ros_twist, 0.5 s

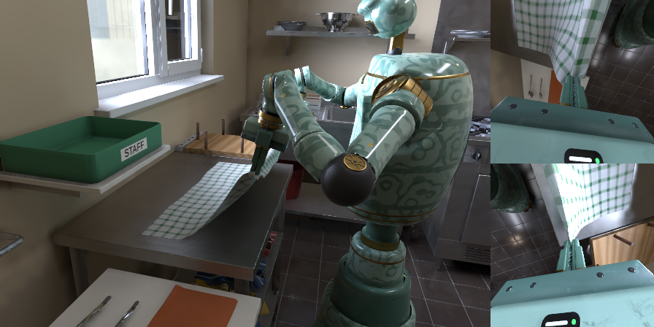R 376 -311 1066, 24 1 -97, 97 0 24, 3. L 373 305 1100, 25 0 -97, -97 1 -25, 2. Base. Camera 204 1117 1413, 22 -91 -34, -97 -24 3

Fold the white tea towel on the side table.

right_twist: {linear: {x: -0.049, y: 0.001, z: 0.043}, angular: {x: 0.01, y: -0.06, z: 0.00}}
right_gripper: {position: 0.006}
left_twist: {linear: {x: -0.059, y: -0.001, z: 0.048}, angular: {x: 0.00, y: -0.06, z: 0.00}}
left_gripper: {position: 0.000}
cmd_vel: {linear: {x: 0.000, y: 0.000}, angular: {z: 0.000}}
